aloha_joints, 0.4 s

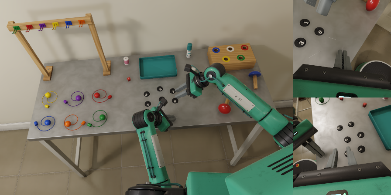R joints 50 2 -52 73 -113 71 -43, 632 161 94, 0 69 -73, 100 1 0, 25. L joints 5 -7 14 113 33 -97 119, 535 186 22, 40 -58 -71, -82 -57 -1, 2. Torso joints 664. Camera 1 202 1039, 54 9 -84, 6 -100 -7
[0.081, -0.130, 0.250, 1.974, 0.583, -1.688, 2.077, 0.02, 0.864, 0.037, -0.899, 1.267, -1.964, 1.233, -0.744, 0.23, 0.664]

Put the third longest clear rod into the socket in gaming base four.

[0.128, 0.009, 0.200, 1.987, 0.714, -1.731, 1.813, 0.00, 0.864, 0.037, -0.899, 1.267, -1.964, 1.233, -0.744, 0.15, 0.664]
